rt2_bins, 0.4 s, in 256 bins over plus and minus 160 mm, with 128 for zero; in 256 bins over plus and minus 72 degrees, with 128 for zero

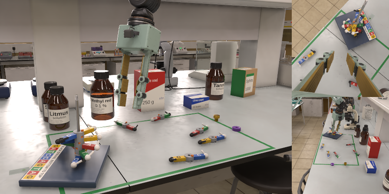R 781 -461 1075, 23 16 -96, 54 -84 -1, 49. Base. Camera 1090 321 1296, -41 -88 -24, -91 42 1

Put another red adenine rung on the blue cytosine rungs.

0 41 118 113 136 115 125 184 128 128 128
